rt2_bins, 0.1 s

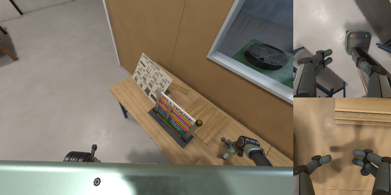R 269 -534 58, 0 0 -100, 75 -66 0, 46, tips 0 -33 129, 12 31 131, -12 31 131. L 153 251 241, 0 3 -100, -4 -100 -3, 49, tips 0 34 146, 12 -32 146, -12 -32 146. Base. Camera 124 -1 942, 55 1 -83, 2 -100 0

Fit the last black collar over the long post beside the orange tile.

0 128 128 128 128 128 128 161 128 128 128 128 128 128 128 128 128 128 128 128 128 128 128 155 128 128 128 128 128 128 128 128 128 137 109 124
